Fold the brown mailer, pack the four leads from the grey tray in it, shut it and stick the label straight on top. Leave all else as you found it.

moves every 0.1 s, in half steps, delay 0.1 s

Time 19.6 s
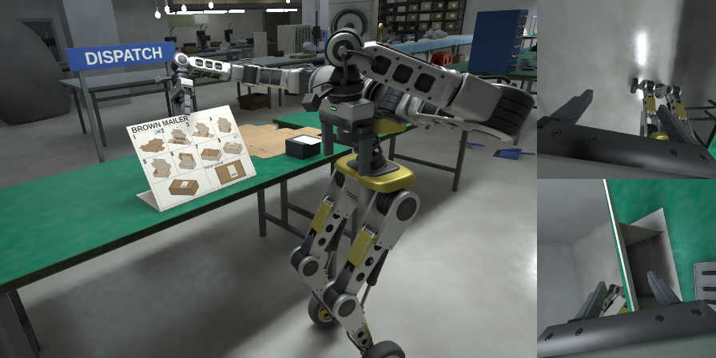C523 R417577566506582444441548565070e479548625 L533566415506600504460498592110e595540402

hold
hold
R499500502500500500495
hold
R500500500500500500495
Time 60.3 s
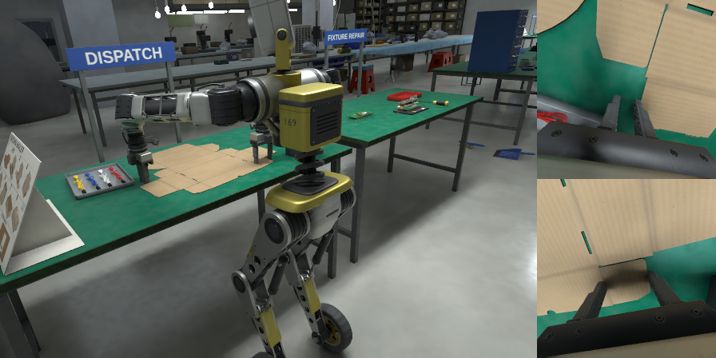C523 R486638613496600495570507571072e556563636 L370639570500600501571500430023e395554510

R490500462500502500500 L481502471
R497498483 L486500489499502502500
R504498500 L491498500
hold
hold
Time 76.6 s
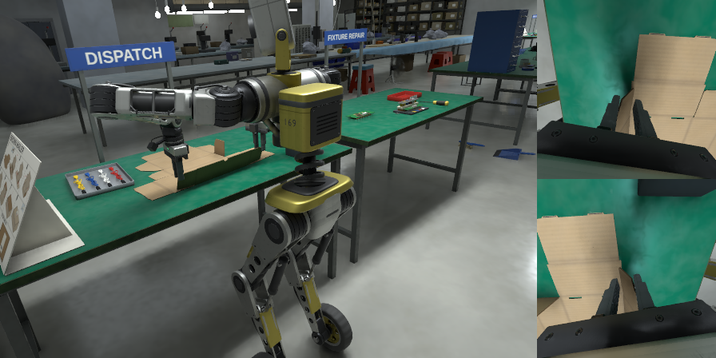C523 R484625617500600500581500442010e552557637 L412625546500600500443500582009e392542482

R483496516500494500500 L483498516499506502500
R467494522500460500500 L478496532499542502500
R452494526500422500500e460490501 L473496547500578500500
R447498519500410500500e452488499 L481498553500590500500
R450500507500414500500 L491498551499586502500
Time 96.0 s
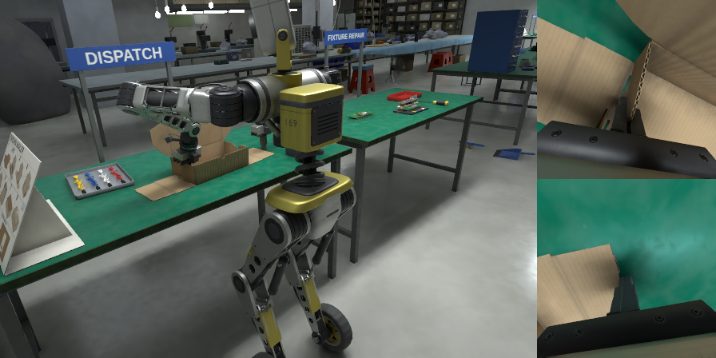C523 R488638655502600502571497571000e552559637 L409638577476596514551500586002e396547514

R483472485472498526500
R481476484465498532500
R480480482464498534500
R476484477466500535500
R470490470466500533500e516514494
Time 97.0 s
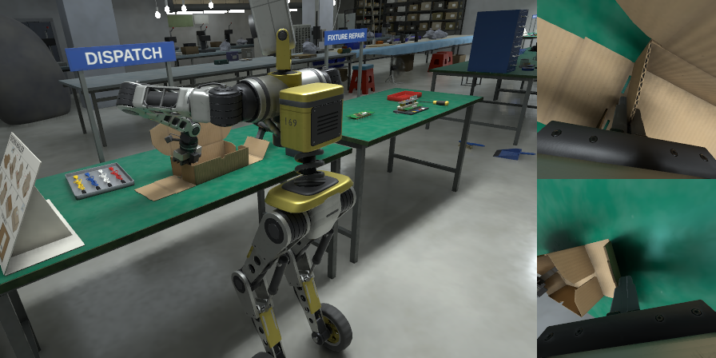C523 R479629646460582460558557559000e561564635 L409638577476596514551500586002e396547514

R468482469498498499500
R470472470502498496500
R480468482505500494510
R485464486508500493500
R485464486509500491540
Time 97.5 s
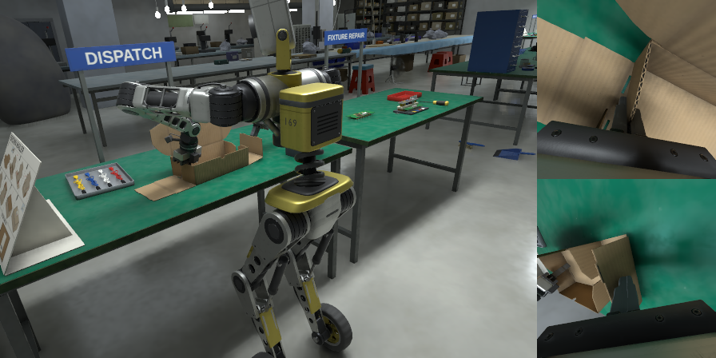C523 R473623640461583460558556559009e560562636 L409638577476596514551500586002e396547514

R487462489510500489540e488470506
R490464493511500490500
R495478497
R497494501502500496500
hold
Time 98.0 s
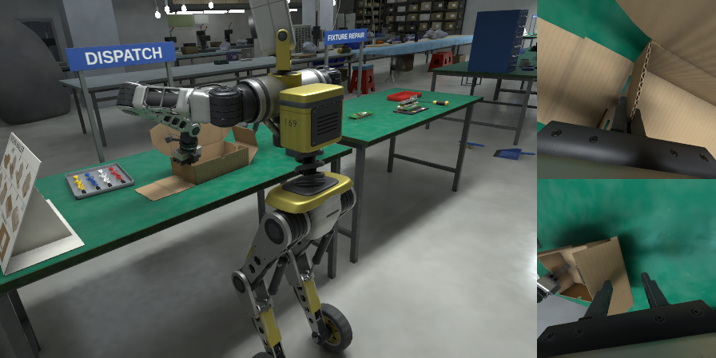C523 R471614638467589468563546563050e558556637 L409638577476596514551500586002e396547514

hold
R479502483492500507514
R463504467488500512533
R457510459489500510500
R461514461493500505500
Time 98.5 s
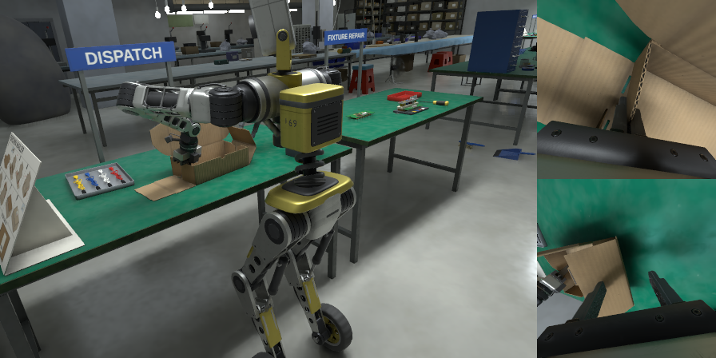C523 R467614634464586464561551561083e556557637 L409638577476596514551500586002e396547514

R460518463496500505500
R462518464
R468518469e473504500
R476518477501500498495e478500500
R478520481502500496500e476502499
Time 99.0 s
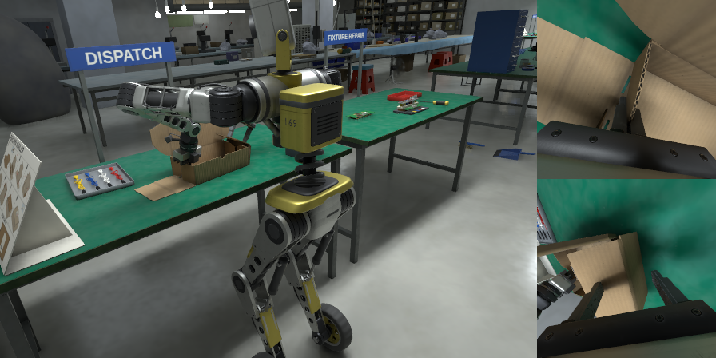C523 R458617624460583461558556559083e550560637 L409638577476596514551500586002e396547514

R479522483505498494492e474502499
R484526488510500489500e470498499
R488532492514500485490e465492499
R495534497517500484500
R497534501517500484491
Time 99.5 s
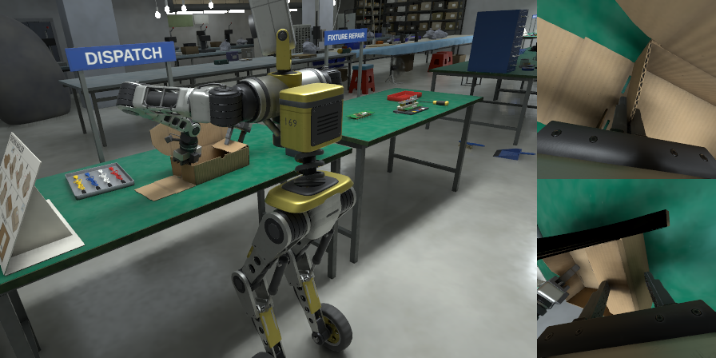C523 R453623620466588466562548562060e542560637 L409638577476596514551500586002e396547514

R501536503516500485500
R502536505519500487492
R504534506524500492500
R504532506529500499489
R503526508534502499500
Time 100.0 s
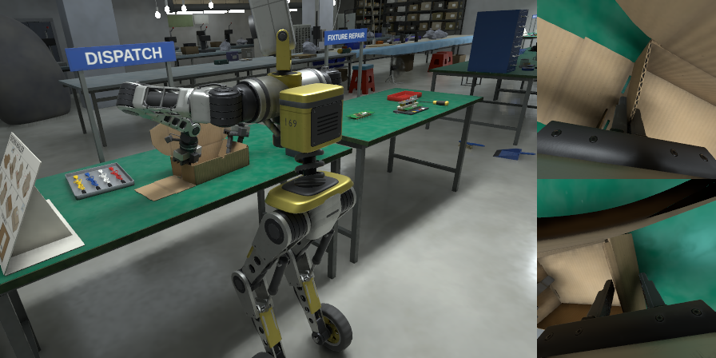C523 R454631620477596483567528569044e535559636 L409638577476596514551500586002e396547514

R503518508534504494500
R505514509528504492500
R507510508523504493467
R507506508520504496500
R500502504516502499500
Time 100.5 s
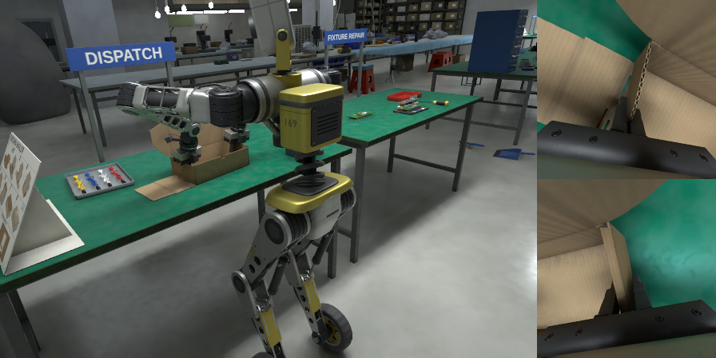C523 R455635622481598510569506572012e531556636 L409638577476596514551500586002e396547514

R499502502509500504500
R497504501504500506497
R496510503e502496501
R496518503e500500500
R497526501e503514499
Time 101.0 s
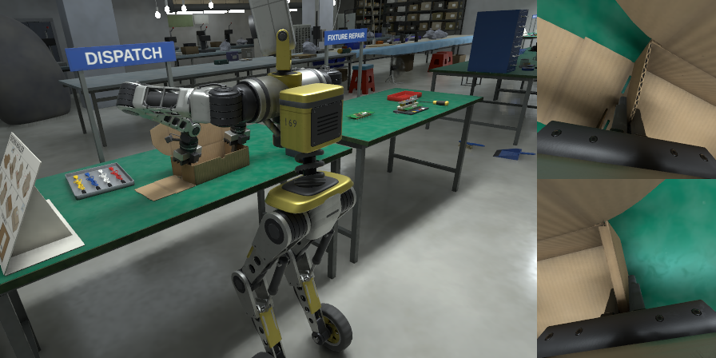C523 R456635622483597517570500571008e528555635 L409638577476596514552500586002e396547514

R497534501503500504507e503522499
R497542501e501524498
R500544500e495518497
Re493516497
R500542500
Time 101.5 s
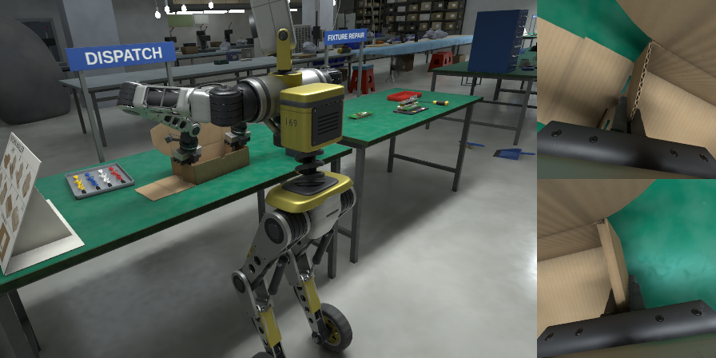C523 R456636623481596519571500571009e528556635 L409638577476596514552500586002e396547514

hold
hold
hold
R500542500498500499510
R500546500498500499503
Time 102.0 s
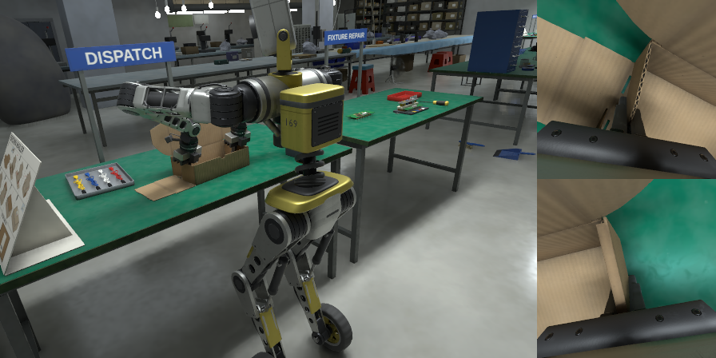C523 R456637622481596519571500571009e528556635 L409638577476596514552500586002e396547514

hold
R498544504
hold
hold
hold
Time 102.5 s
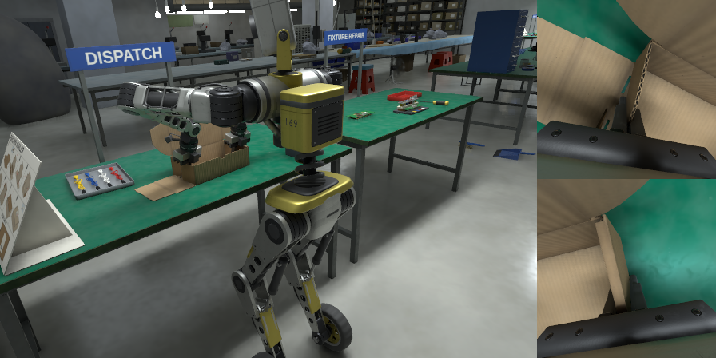C523 R456637622482597517570501571012e528556635 L409638577476596514552500586002e396547514

hold
R498532504504500502488 L496512498502498501518
R500522504 L496492498
R496520503 L501448498e496464480
L500400491503500499500e495436464
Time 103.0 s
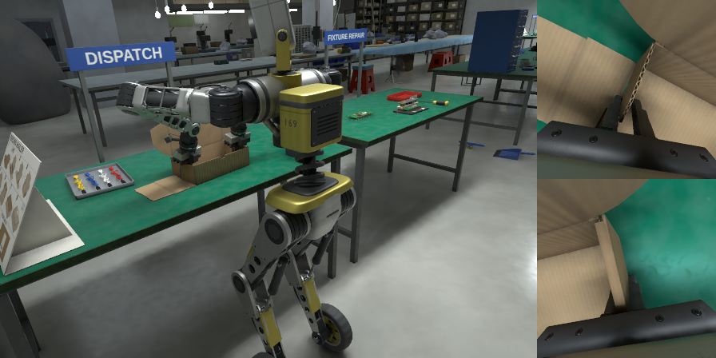C523 R456637622482597517570500571009e528556635 L409637577476596513551501586020e396547514

L493382479499504497500
L479392465494506495480
L455420445491508491500
L433454428490512489500
L419494419490512489500e495506404
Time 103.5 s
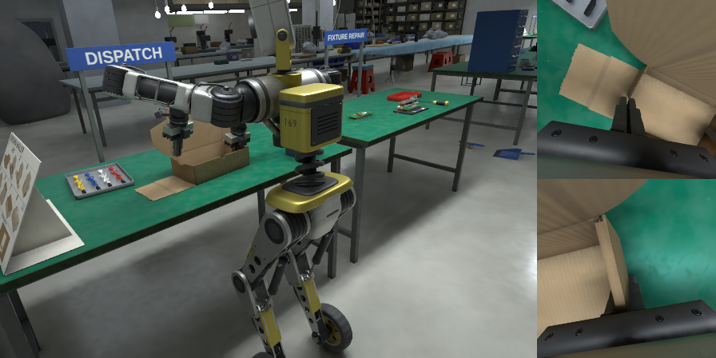C523 R456637622482597517570500571009e528556635 L404610569480597512554501584000e394533498

L417524420489512490500
L419548423489512490500
L422564427487512489500
L431578436490512489500
L443588448492512489500
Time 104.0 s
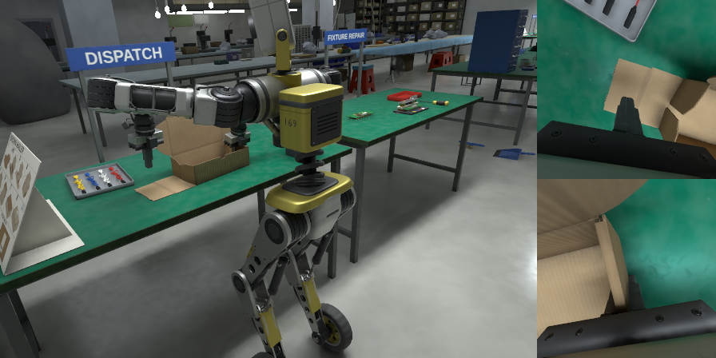C523 R456637622483597517570500571009e528556635 L383616548491599504564503577000e393539477

L461586466493510492500
L479574483494508495500
L492544494
L496516498498502499500
R496520503501500503500
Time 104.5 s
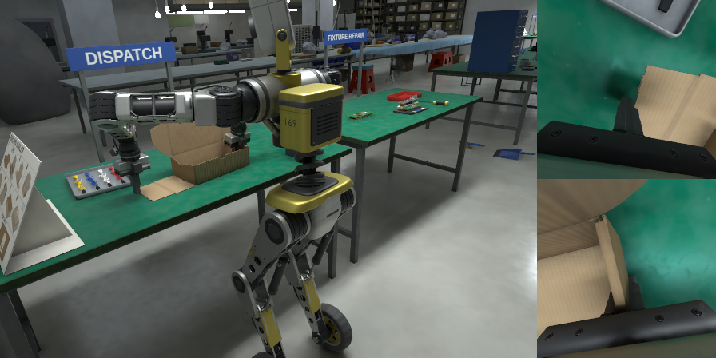C523 R456637622483597517570500571009e528556635 L374635539498600499570502572000e392547478

hold
hold
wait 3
L501502503
hold
hold
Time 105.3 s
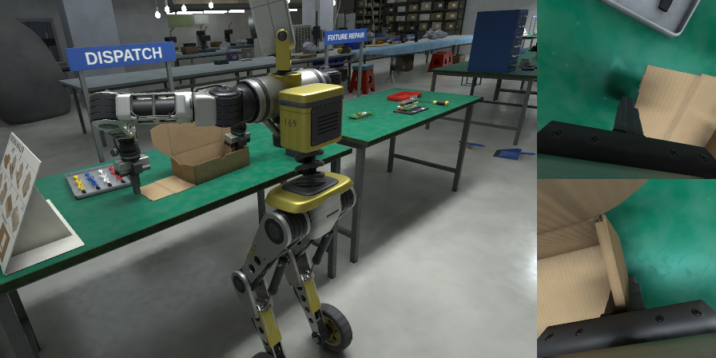C523 R456637622483597517570500571009e528556635 L374635539498600499570502571000e392547478

hold
L499510502
R496522503 L500518504
L500522504500502500500
L500518504
R496524503 L505512507
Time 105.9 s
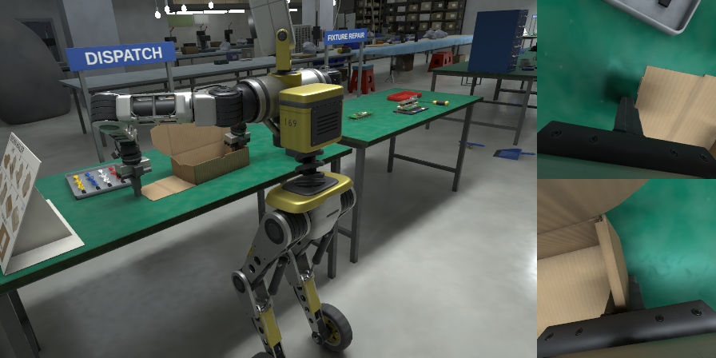C523 R456637622483597517570500571009e528556635 L374639540498600499571502571000e392548479

L510506511
L513506515
L514504518
L511494514502500496500
L511480514506502492500
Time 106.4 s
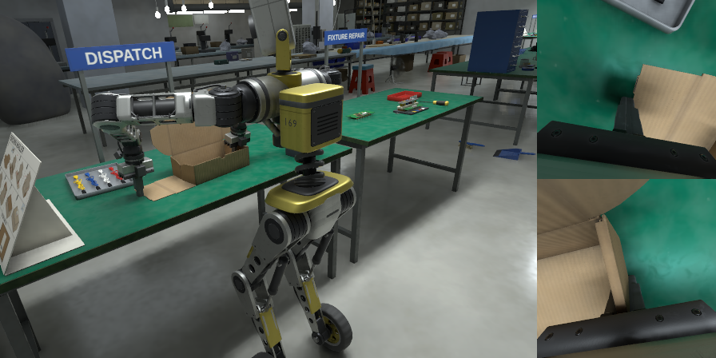C523 R456637622483597518570500571009e528556635 L376639541497600498570504571000e392549481

L512470517518502482500
L514470518529502472500
L515476519534500465500
L517482519534500465500
L521486526534502465500
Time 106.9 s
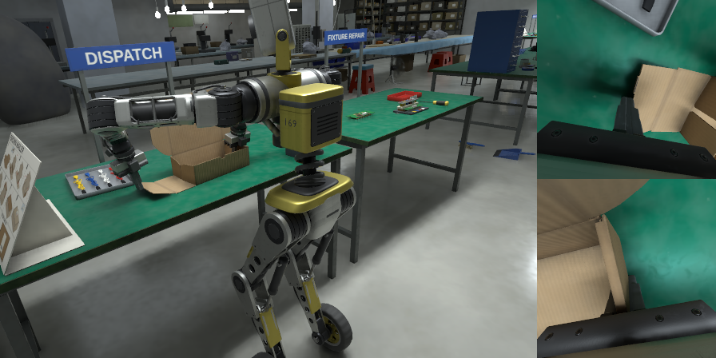C523 R456637622483597518570500571009e528556635 L377632542516597517568476569000e393550473

L527490531534502467500
L536496542529502472500
L539500543523502476500
L536502540518500482500
L534504536512500488500
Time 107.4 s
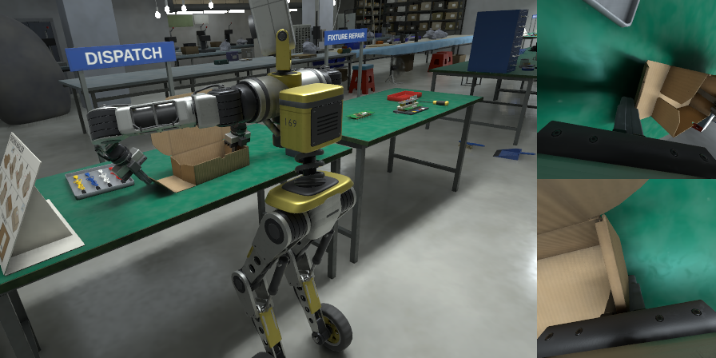C523 R456637622483597517570500571009e528556635 L384629549539583540559444558000e394555470

L529494532e496496513
L532482531498502499500
L528474529495502502500
L517468519493500505510
L515464516492500507500
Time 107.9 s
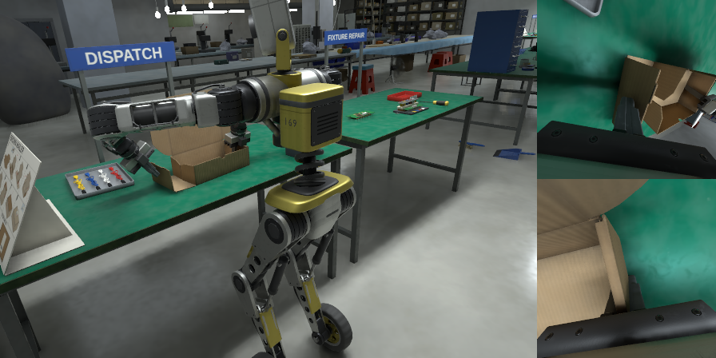C523 R456637622483597517570500571009e528556635 L390624555540582540558443558000e393553471

L515464516491500509540
L510464511489500510540
L505464509489500510500
L502478505
L500494504
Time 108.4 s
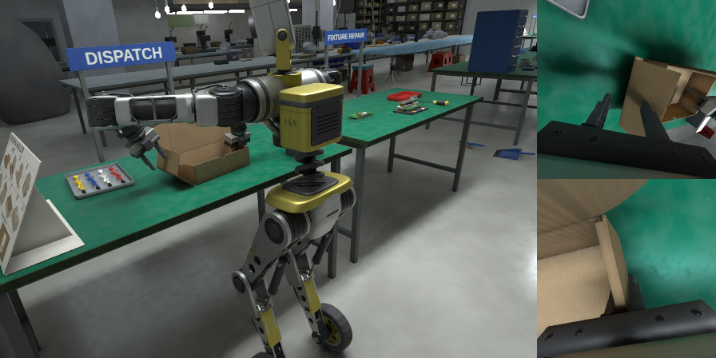C523 R456637622483597517570500571009e528556635 L393614558532589533563454563049e393548472

hold
L498502504500500500500
hold
L500502504500500500514
L515502520505500494500
L530504534511500487519
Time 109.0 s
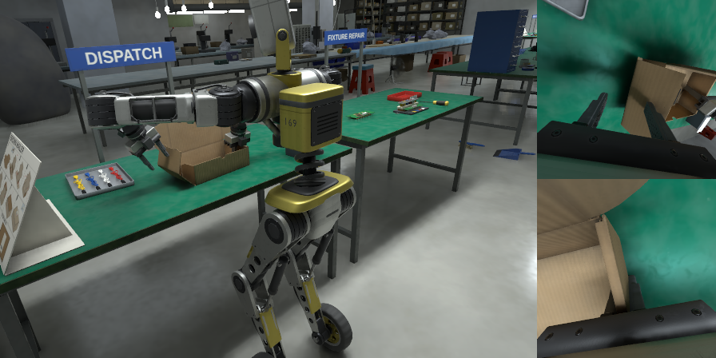C523 R456637622483597517570500571009e528556635 L393614558532589533563454562063e393547472

L536510542510500489500e496506522
L537514542508500493500e495500529
L537516542504502495500e494508531
L535518539502502496500e496510527
L529520532501500498500e497506525
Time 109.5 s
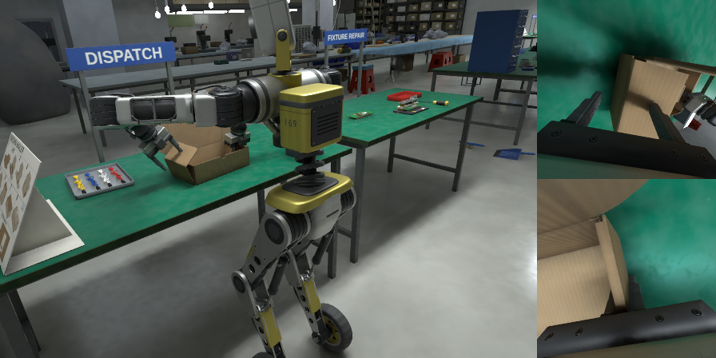C523 R456637622483597517570500571009e528556635 L404616569539583540559444558082e392549478

L522520524498500499495e497504525
L518520522496500503500e498502528
L517522519493500505492e499496530
L512526517489500510500
L508530511484502515490
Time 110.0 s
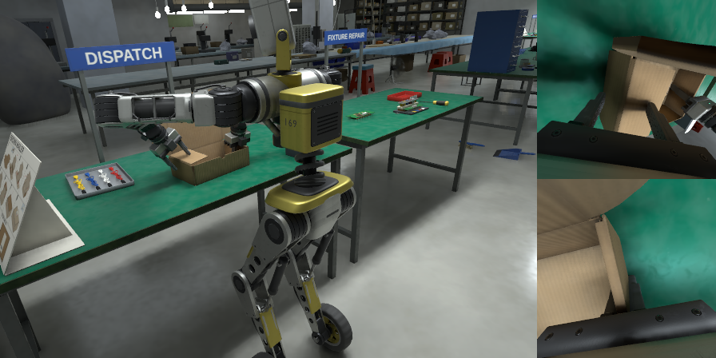C523 R456637622483597517570500571009e528556635 L410620575537585538560447560070e391550486

L502532505483500516500
L499536502484500515491
L496536500486500515500
L494536499486500520492
L493534497491500524500
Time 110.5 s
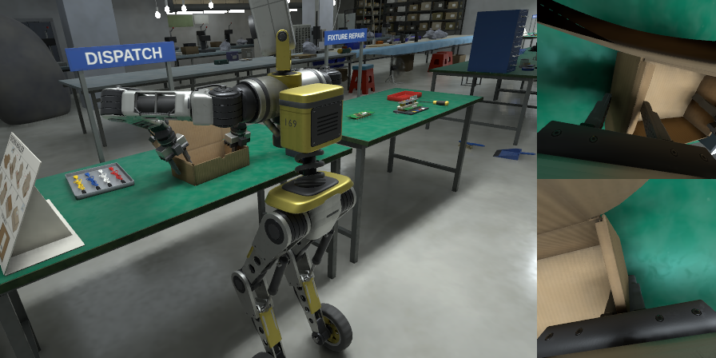C523 R456637622483597517570500571009e528556635 L410629575524594526567465566043e392547495

L494532495497500530489
L493526497497498534500e504492524
L493520497492496534500e503504521
L492514494491496527500
L492510494494496522467
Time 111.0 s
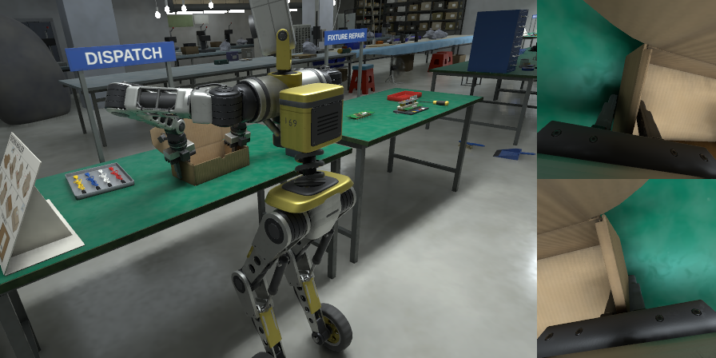C523 R456637622483597517570500571009e528556635 L409634574496598522572488568033e393545502

L490506493495496520500
L496500500498498517500
L497500501505500509500
L498502504507502503497
L496508505
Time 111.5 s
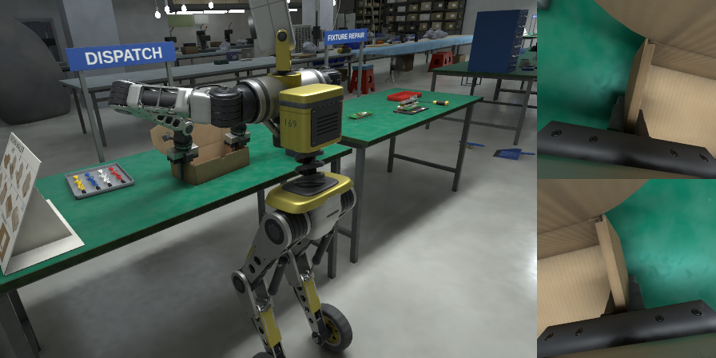C523 R456637622483597517570500572009e528556635 L408635572483597516570500571008e394545507

L496516505
L496524505
L496532505504502502507
L498540504504502502500
L499544502
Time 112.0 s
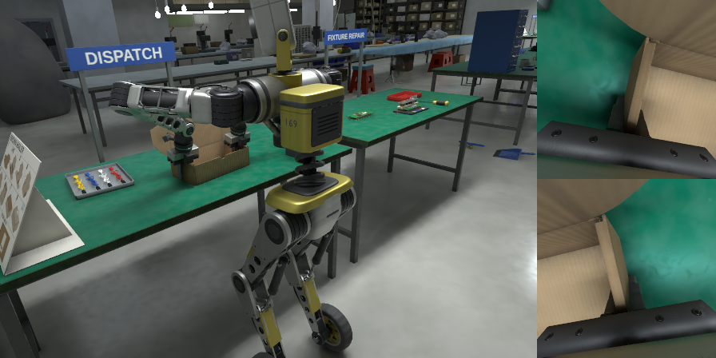C523 R456637622483597517570500572009e528556635 L408636573481596518570500571009e394545506

L499542502
L499540502e499528502
hold
hold
L499538502501504498510
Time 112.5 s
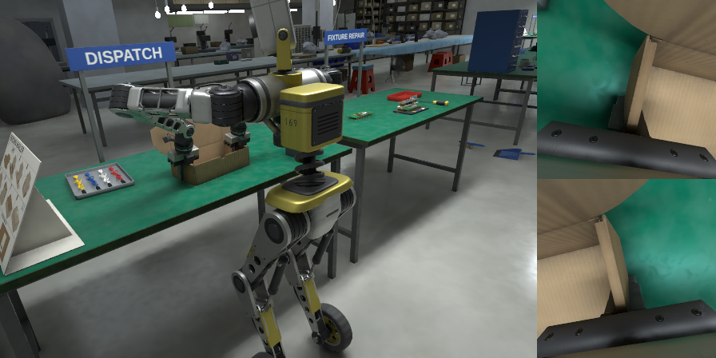C523 R456637622482597517570500572009e528556635 L408637573481596519570500571009e394547506

L499540502501504498503
hold
hold
hold
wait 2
R498506504503502504525 L496520500499500502521
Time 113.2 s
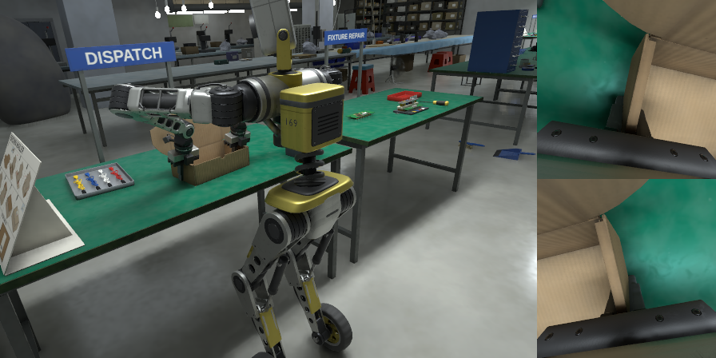C523 R456637622482597517570500572009e528556635 L408637573483597519571499571013e394547506

R498486504 L496496500
R496454503 L495448502
R497420501 L496396505e500444473
R500408500 L498372499e501432465
R502414501500500500500 L489382495502502501496e504440460
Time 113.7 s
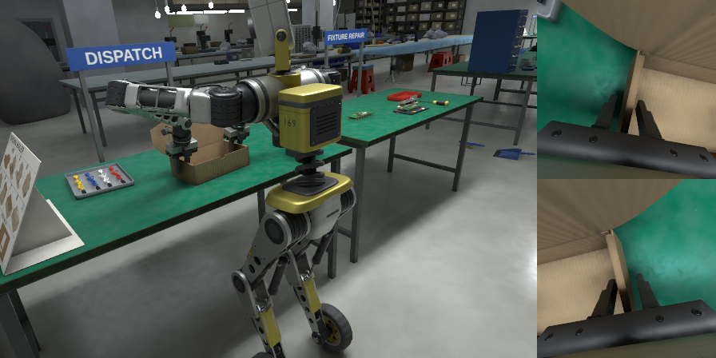C523 R456628623481597518570500571034e530552636 L408626573482597518571500571034e393541503

R506420505 L450440476507506499500e497478432
R515430514 L411498455510512498500e491516403
R534458532500502500500 L388530442512514497500e495536395
R554490550502504501500 L386534445512516499500e502534408
R564506560502504501500 L385536462506514501500
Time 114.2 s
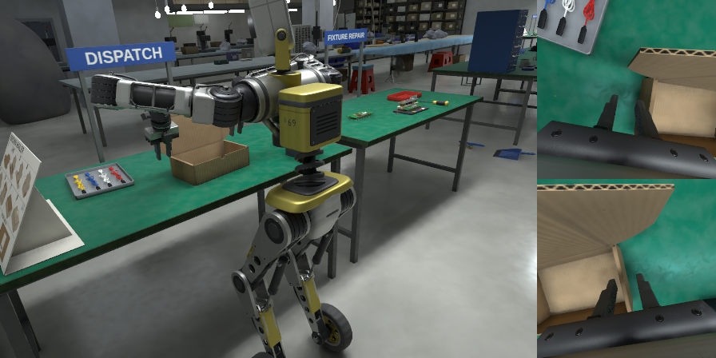C523 R459608626481596519571500571034e538542637 L391613565485595527576494565030e392538483

R564508560501504503500 L383536481502512501500
R561504558501504503500e574504498 L386536507491508500500
R560500555504504502500e567500495 L393532528484504501500e491526589
R560500555504506502500e566502492 L412532540482500500500e498532601
R562502556502506501500 L434536535483498498500e502536597
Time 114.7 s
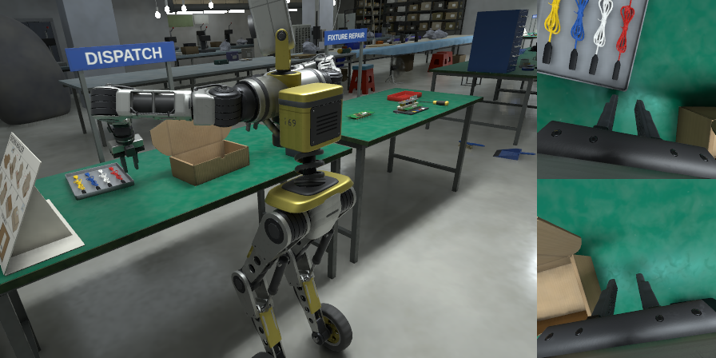C523 R477609641480596521573500568034e558543637 L360622563488596525581495558030e391545486

R541500540 L464524525489498499500
R516500517500502500500
R502500501 L501502503499500502500
hold
L501502503
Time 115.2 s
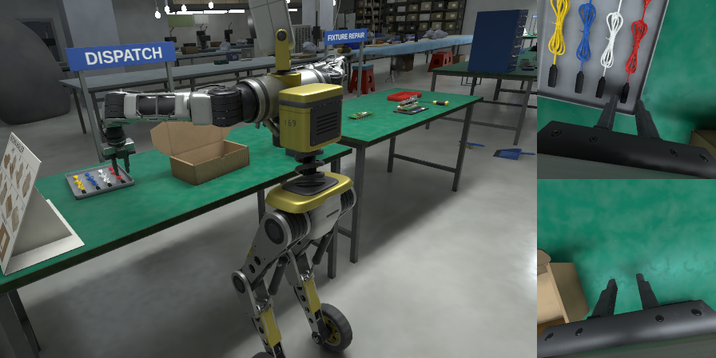C523 R485609649480595522575501566034e568544635 L351627568488598517581499559030e392550499

R500502500
hold
R503500499
hold
hold
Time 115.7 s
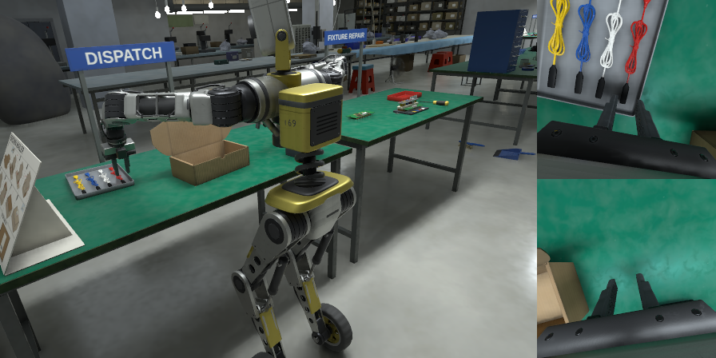C523 R486609649480595522575500566034e568544635 L351627568488598517581500559030e392550499

L500500500
hold
L497504501
L491518505
L489530508
L490534506
L493536505
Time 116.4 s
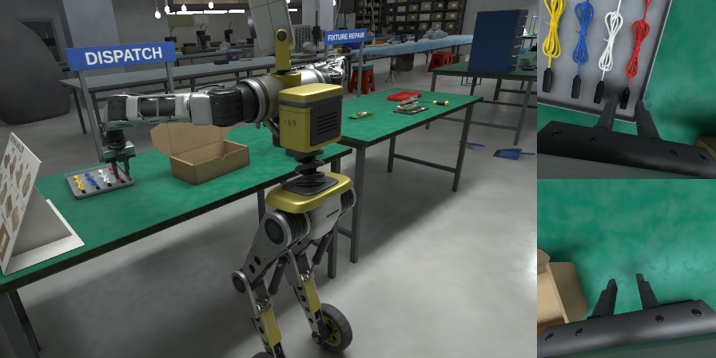C523 R486609649480595522575500566034e568544635 L350631569488598517581499559030e393553502

L495536502
L497530501
L499516502
hold
hold
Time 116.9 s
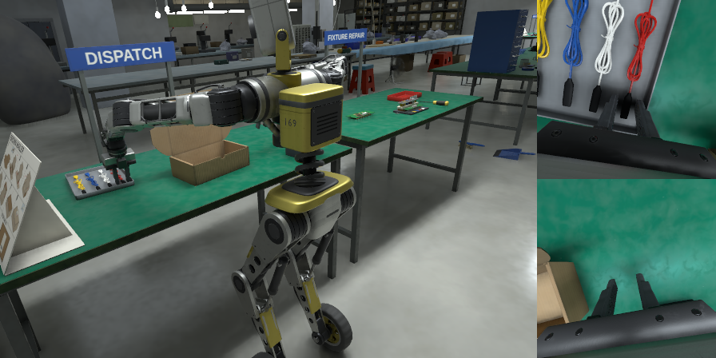C523 R486609649480595523575500566034e568544635 L349637570488598517581500559030e394558505

L500506500500500500470
hold
hold
hold
L502498501
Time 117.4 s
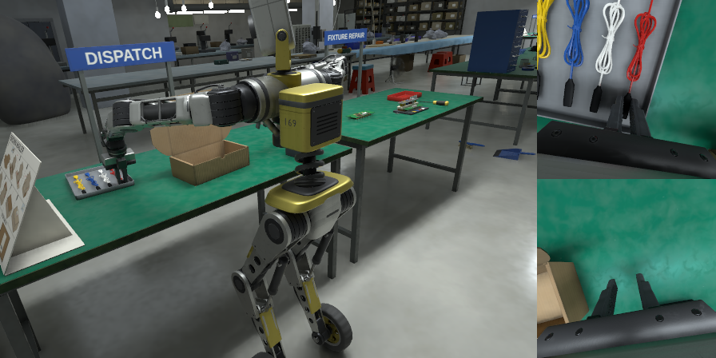C523 R486609649480595522575500566034e568544635 L349637570488598517580500559012e394558505

L504478500
L507456495
L513444491
L516456490
L510478494e495478487
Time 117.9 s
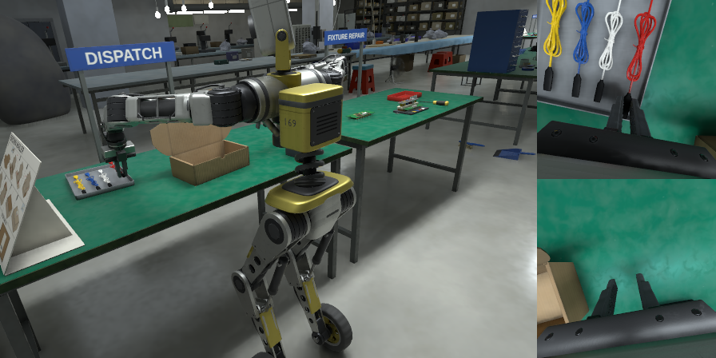C523 R486609649480595522575500566034e568544635 L351629569488598517581500559012e392553501

hold
hold
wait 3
L500498500
hold
hold
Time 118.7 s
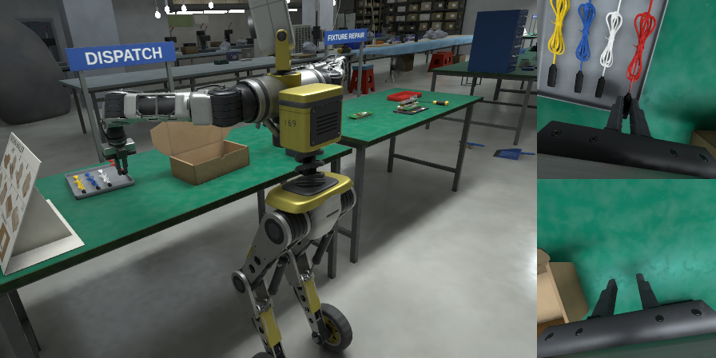C523 R486609649480595522575500566034e568544635 L352627568488598517581500559012e392550499

hold
L514486471500532500500
L525472443500564500500
L528472429502576501500
L528482429500578500500
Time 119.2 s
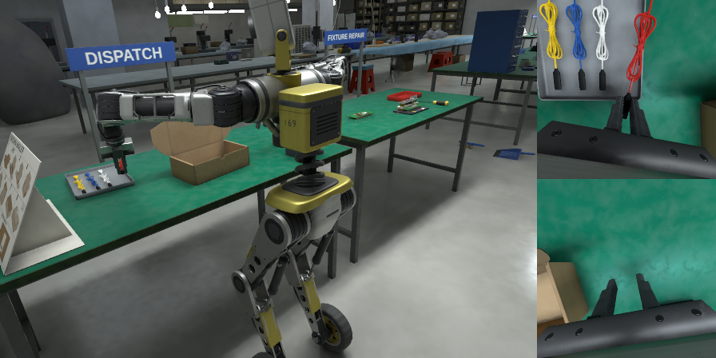C523 R486609649480595522575500566034e568544635 L355623560493598520594500533012e391549491

L523484429498578499500e508492433
L520478430499578497500
L519468429500578500500
L524458432500576500500
L542436454500566500500
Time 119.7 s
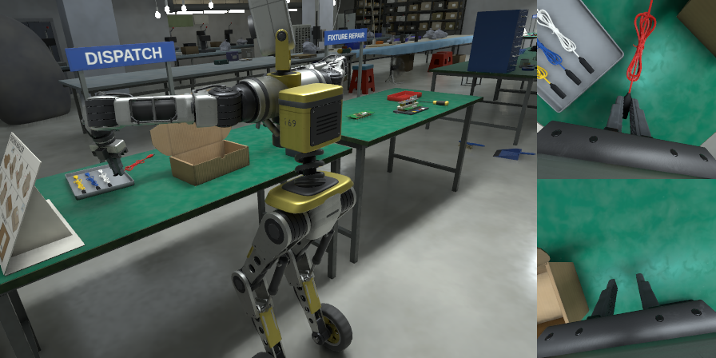C523 R486609649480595522575500566034e568544635 L361617541508598519592500462012e393548472

L565420485500550500500
L587432526498526499500
L601454562e496478518
L606474584e489478541
L606486589e486480562
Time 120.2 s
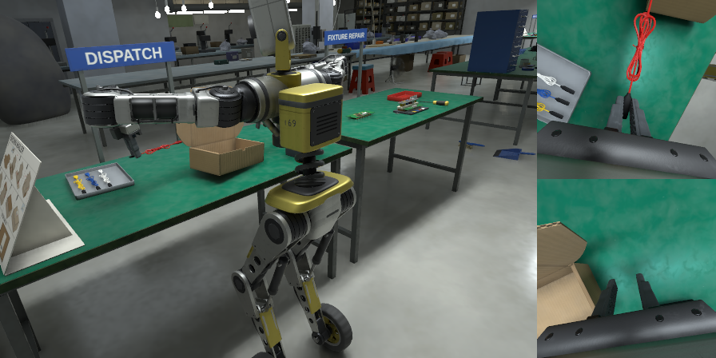C523 R486609649480595522575500566034e568544635 L382601545513598515577500437012e395544466

L605496591501502498500e487480574
L602502592503506499500
L600510592503508499500
L593520592501510498500
L574548578501510498500e503510595
